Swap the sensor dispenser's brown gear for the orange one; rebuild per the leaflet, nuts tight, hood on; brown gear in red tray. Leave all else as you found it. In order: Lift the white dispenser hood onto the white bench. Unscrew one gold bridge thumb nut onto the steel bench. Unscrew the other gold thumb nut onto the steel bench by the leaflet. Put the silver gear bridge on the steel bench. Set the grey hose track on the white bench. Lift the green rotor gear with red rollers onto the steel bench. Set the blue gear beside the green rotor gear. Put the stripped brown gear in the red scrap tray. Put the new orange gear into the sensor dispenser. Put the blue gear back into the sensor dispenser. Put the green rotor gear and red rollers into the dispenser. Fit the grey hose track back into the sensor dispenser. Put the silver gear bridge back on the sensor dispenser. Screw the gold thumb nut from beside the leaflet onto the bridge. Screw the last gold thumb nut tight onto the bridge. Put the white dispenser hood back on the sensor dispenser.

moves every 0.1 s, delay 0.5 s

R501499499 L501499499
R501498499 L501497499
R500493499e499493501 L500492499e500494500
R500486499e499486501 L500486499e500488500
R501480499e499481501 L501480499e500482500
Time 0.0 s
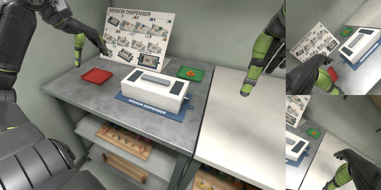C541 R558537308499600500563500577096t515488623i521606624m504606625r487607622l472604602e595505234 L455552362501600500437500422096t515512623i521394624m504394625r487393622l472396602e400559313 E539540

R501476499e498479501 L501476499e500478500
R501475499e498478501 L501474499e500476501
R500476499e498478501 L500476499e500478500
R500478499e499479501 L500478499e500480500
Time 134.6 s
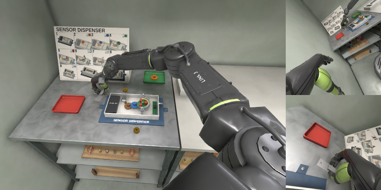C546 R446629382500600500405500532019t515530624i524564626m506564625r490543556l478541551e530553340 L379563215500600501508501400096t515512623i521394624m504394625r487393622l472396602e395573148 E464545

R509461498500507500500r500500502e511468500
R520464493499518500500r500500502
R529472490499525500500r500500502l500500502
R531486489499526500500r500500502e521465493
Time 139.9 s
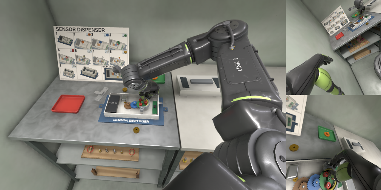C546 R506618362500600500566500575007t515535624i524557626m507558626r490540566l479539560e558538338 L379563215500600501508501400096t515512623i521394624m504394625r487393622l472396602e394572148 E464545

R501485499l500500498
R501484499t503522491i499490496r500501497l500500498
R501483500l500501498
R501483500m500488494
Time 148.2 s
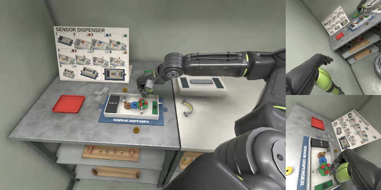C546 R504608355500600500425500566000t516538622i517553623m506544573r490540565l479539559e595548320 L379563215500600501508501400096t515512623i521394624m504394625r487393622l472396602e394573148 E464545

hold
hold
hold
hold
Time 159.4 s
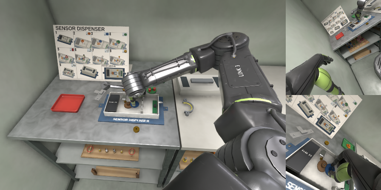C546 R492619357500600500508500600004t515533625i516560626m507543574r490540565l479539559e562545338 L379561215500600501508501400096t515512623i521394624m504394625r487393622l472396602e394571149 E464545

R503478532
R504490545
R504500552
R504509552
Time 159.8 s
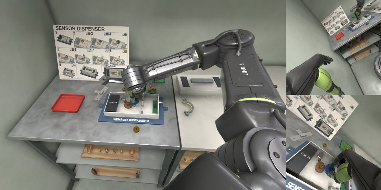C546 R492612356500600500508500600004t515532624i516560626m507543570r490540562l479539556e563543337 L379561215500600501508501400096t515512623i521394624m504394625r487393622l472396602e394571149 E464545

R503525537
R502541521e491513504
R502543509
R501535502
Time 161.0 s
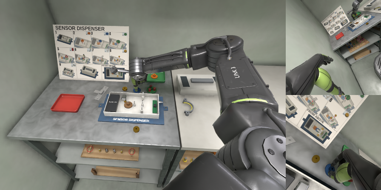C546 R494625386500600500508500600004t515532624i516560626m507543568r490541560l478540555e560548338 L379561215500600501508501400096t515512623i521394624m504394625r487393622l472396602e394571149 E464545

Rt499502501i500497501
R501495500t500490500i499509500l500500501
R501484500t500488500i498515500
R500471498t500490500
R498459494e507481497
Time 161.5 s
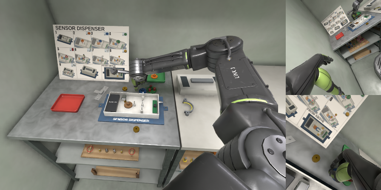C546 R494625386500600500508500600000t516537624i517555625m506543570r490540562l479540556e560548339 L379561215500600501508501400096t515512623i521394624m504394625r487393622l472396602e394571149 E464545

R496457485
R491469469
R487484457
R485494452
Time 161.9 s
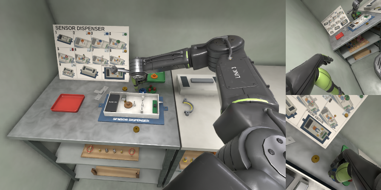C546 R494622386500600500508500600007t515530624i516561626m506543574r490540566l479539560e561547338 L379561215500600501508501400096t515512623i521394624m504394625r487393622l472396602e394571148 E464545

R486506454e485497503
R488521462
R491528473
R496526487
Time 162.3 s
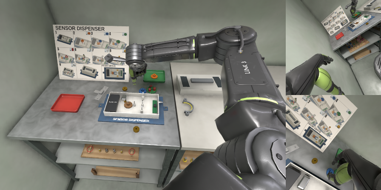C546 R492607379499600500508500600015t515526624i515568626m506543574r490540566l479539560e563540337 L379561215500600501508501400096t515512623i521394624m504394625r487393622l472396602e394571149 E464545

R500518496
R501508499
hold
R501499500
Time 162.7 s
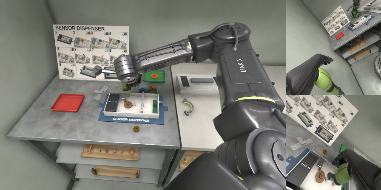C546 R485609361499600501508499600015t515526625i515568626m506543574r490540566l479539560e557540339 L379561215500600501508501400096t515512623i521394624m504394625r487393622l472396602e394571149 E464545

hold
hold
hold
hold
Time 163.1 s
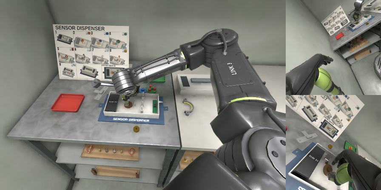C546 R484617357500600500508500600015t515526625i515568626m506543574r490540566l479539560e554544339 L379561215500600501508501400096t515512623i521394624m504394625r487393622l472396602e394571149 E464545

R502499501
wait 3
R501504500
R501509501
R501511501
R500509500
R500505500500500500500
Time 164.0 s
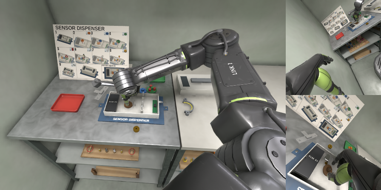C546 R484617357500600500508500600015t515526625i515568626m506543574r490540566l479539560e555544339 L379561215500600501508501400096t515512623i521394624m504394625r487393622l472396602e394571149 E464545

hold
hold
hold
Rt500506500i500493500
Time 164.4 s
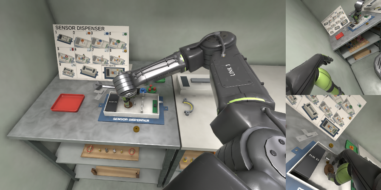C546 R484620357500600500508500600015t515526625i515568626m506543574r490540566l479539560e554545340 L379561215500600501508501400096t515512623i521394624m504394625r487393622l472396602e394571149 E464545

hold
Rt500506500i501492500
Rt500505500i501493500
Rt500502500i501496500
Rt501504499i501494498m500500499r500500499l500500499
R501496500m501500497r500500497l500500497
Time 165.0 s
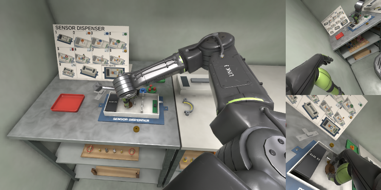C546 R484621357500600500508500600013t515527625i515566626m506543574r490540566l479539560e554546340 L379561215500600501508501400096t515512623i521394624m504394625r487393622l472396602e394571149 E464545

R501488500t500505498
R501481500m500500497r500500497l500500497e503489499
R501478500t500504499m500500497r500501498l500501498e504487499
R498474500500498500500e501487498
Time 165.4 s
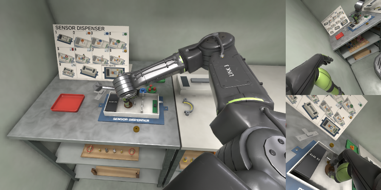C546 R484621358500600500508500600005t515531625i516560627m506543574r490540566l479539560e554546340 L379561215500600501508501400096t515512623i521394624m504394625r487393622l472396602e394571149 E464545

R493468500500496500500
R483470500500492500500t501505499m500500499r499501499
R468481502500486500500
R459492503500483500500
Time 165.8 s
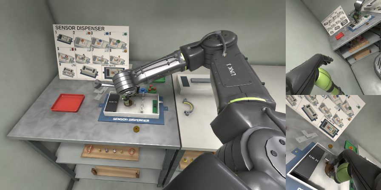C546 R484618357500600500508500600005t515531624i516559626m507543571r490540563l479539557e555544339 L379561215500600501508501400096t515512623i521394624m504394625r487393622l472396602e394571149 E464545

R457497503500481500500
R458499502500481500500e473497501
R458499502501481501500
R458498503501481501500
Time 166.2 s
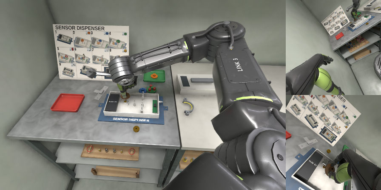C546 R480605358500600500501500600005t515531625i516559626m507544569r490541561l478540555e554538339 L379561215500600501508501400096t515512623i521394624m504394625r487393622l472396602e393571149 E464545

R458499503500481501500
R458498503500482501500
R458499502500482501500
R459499502501481501500e471504495
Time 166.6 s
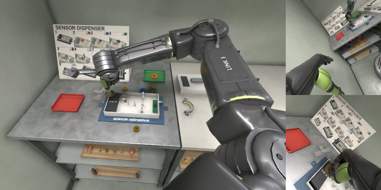C546 R462603359501600499474501597005t515531625i516559626m507544568r490541561l478540555e543537340 L379561215500600501508501400096t515512623i521394624m504394625r487393622l472396602e394571149 E464545

R458499503501481501500
R458499503501481501500
R458500503500481501500
R462510503500483501500
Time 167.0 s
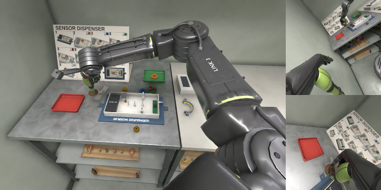C546 R445603360501600499451501587005t515531625i516559626m507544568r490541561l478540555e531539339 L379561215500600501508501400096t515512623i521394624m504394625r487393622l472396602e394571149 E464545

R468525503501486501500
R479533502501491501500
R491531501501496501500
R500522501
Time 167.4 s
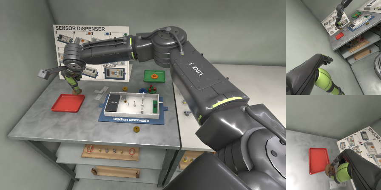C546 R424603362501600500426501567005t515531625i516559626m507544568r490541561l478540555e517542336 L379561215500600501508501400096t515512623i521394624m504394625r487393622l472396602e394571149 E464545

R502509500500500501500
hold
hold
R501499500
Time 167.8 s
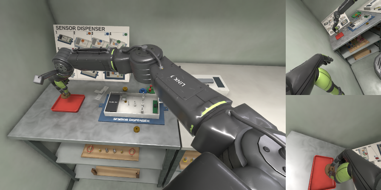C546 R410612363501600499413501550005t515531625i516559626m507544568r490541561l478540555e503552331 L379561215500600501508501400096t515512623i521394624m504394625r487393622l472396602e394571149 E464545

hold
hold
hold
hold
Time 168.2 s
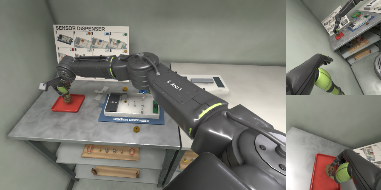C546 R409618363500600500413500549005t515531625i516559626m507544568r490541561l478540555e502556330 L379561215500600501508501400096t515512623i521394624m504394625r487393622l472396602e394571149 E464545

hold
R502498500
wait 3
R501508500e496502498
R501516500
R502516500
R502510501
R502505500
hold
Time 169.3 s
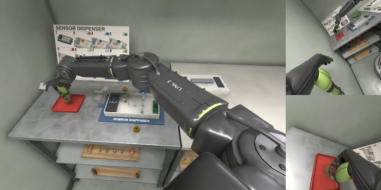C546 R409618363500600500413500549005t515531625i516559626m507544568r490541561l478540555e502556330 L379561215500600501508501400096t515512623i521394624m504394625r487393622l472396602e394571149 E464545

hold
hold
Rt501502499i500498499
Rt500501500i500500501
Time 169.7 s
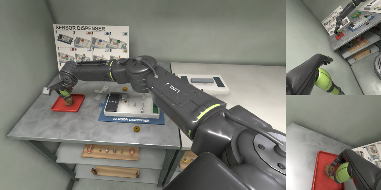C546 R410624363500600500413500549005t515531625i516559626m507544568r490541561l478540555e501559329 L379561215500600501508501400096t515512623i521394624m504394625r487393622l472396602e394571149 E464545

Rt500498500i500502500
R501499500t500496500i500504500
Rt500492500i500509499m500500502r500500501l500500501
Rt500495500i499508499r500500502l500499502
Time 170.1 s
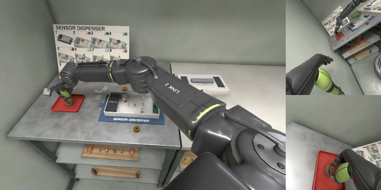C546 R410625363500600500413500549005t515531625i516559626m507544568r490541561l478540555e501559329 L379561215500600501508501400096t515512623i521394624m504394625r487393622l472396602e394571149 E464545

Rt500499500m500500502l501499503
Ri499501500m500500502r500500502
R501493500m500500502r500500502
R501483500m500500502l500500501
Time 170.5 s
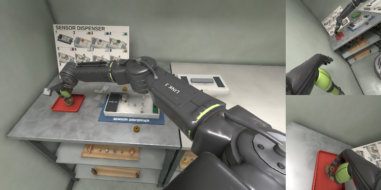C546 R410625363500600500413500549008t516529625i516561626m507544568r490541561l478540555e501559329 L379561215500600501508501400096t515512623i521394624m504394625r487393622l472396602e394571149 E464545

R507474501501501500500i500499500m500500502r500499501l500500501
R516472504500503500500t499500500m500500502r500499501
R529478509500505500500
R542489513500507500500r500500501e538483518
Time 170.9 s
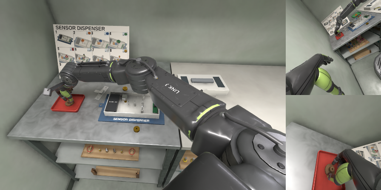C546 R410625363500600500413500549016t516525625i515569625m507544571r490541563l479539558e501559329 L379561215500600501508501400096t515512623i521394624m504394625r487393622l472396602e394571149 E464545

R551497516499509500500
R553498517499510500500
R553499517500510500500
R552498516500509500500
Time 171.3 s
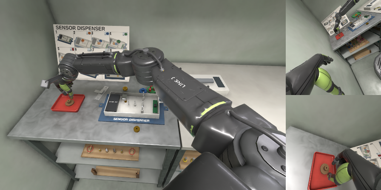C546 R414614365500600500415500552015t515525625i515568625m507543574r490540565l478539559e506553332 L380561215500600501508501400096t515512623i521394624m504394625r487393622l472396602e394571149 E464545

R552499517499509500500e541494504
R552499519499510500500
R551498520500510500500
R551499522500510499500
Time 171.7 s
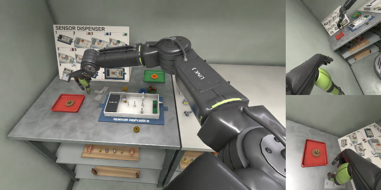C546 R435613372500600500423500563015t515525625i515568625m507543574r490540566l478539559e524548339 L379561215500600501508501400096t515512623i521394624m504394625r487393622l472396602e394571148 E464545

R549499524500510499500
R549500525500509500500e530499495
R548500527500509500500e527497494
R546499529500510500500
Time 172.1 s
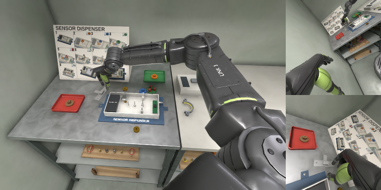C546 R457613379499600500433499574015t515525625i515568625m507543574r490540566l478539559e543547341 L379562215500600501508501400096t515512623i521394624m504394625r487393622l472396602e394571149 E464545

R546500529500510500500
R546500530500510500500
R546500531500510500500
R545499531500510500500e511501496
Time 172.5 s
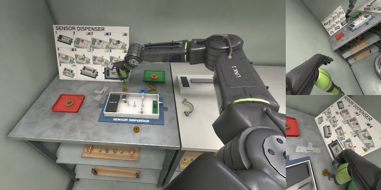C546 R479614390500600500444500583015t515525625i515568625m507543574r490540566l478539559e559547339 L379562215500600501508501400096t515512623i521394624m504394625r487393622l472396602e394572148 E464545

R544501530500510500500e508501497
R543503529500509500500e505503498
R534508522500507500500e501503499
R517513512e498504502
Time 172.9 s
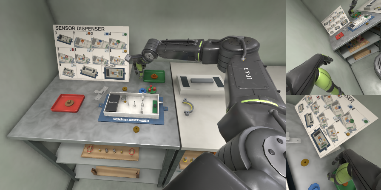C546 R499613402500600500458500591015t515525625i515568625m507543574r490540566l478539559e568547336 L379561215500600501508501400096t515512623i521394624m504394625r487393622l472396602e394571149 E464545

R505512504501501500500e497505501
hold
hold
hold
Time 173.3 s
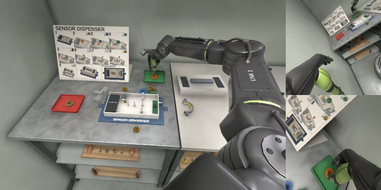C546 R516615414500600499469500595015t515525625i515568625m507543574r490540566l478539559e572549335 L379562215500600501508501400096t515512623i521394624m504394625r487393622l472396602e394572148 E464545

hold
hold
hold
hold
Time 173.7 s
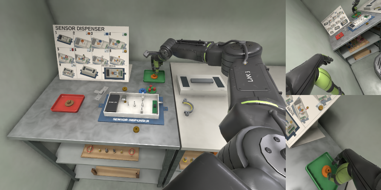C546 R520619417500600500472500596015t515525625i515568625m507543574r490540566l478539559e571550335 L379561215500600501508500400096t515512623i521394624m504394625r487393622l472396602e394571148 E464545

R499499499
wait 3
R500503497
R499507496500501499500
R500509497
R499508498500500500500
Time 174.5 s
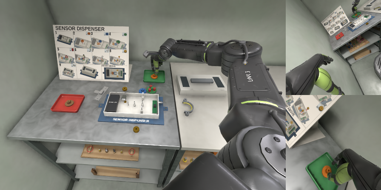C546 R520619417500600500472500596015t515525625i515568625m507543574r490540566l478539559e571550335 L379561215500600501508501400096t515512623i521394624m504394625r487393622l472396602e394571148 E464545

R500508499
R501507500
R501503500
hold
hold
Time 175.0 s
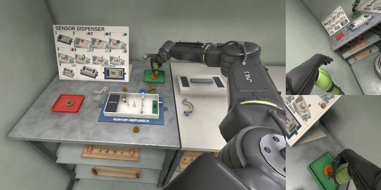C546 R520622416500600500473500596015t515525625i515568625m507543574r490540566l478539559e571551335 L379561215500600501508501400096t515512623i521394624m504394625r487393622l472396602e394571148 E464545

Rt500506500i500495500
hold
Rt500506500i500494500
Rt500505500i500494500
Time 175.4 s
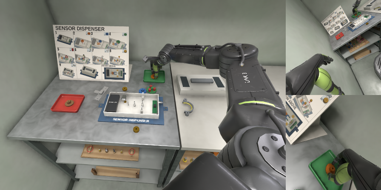C546 R520625416500600500473500596015t515525625i515568625m507543574r490540566l478539559e570552335 L379561215500600501508501400096t515512623i521394624m504394625r487393622l472396602e394571148 E464545

Rt500505500i501494500
Rt500501500i500498500
Rt501505498i501495498m500500499r500500499l500500499
Rm500500497r500500497l500500498
R501498499t500507498i501494498l501500497
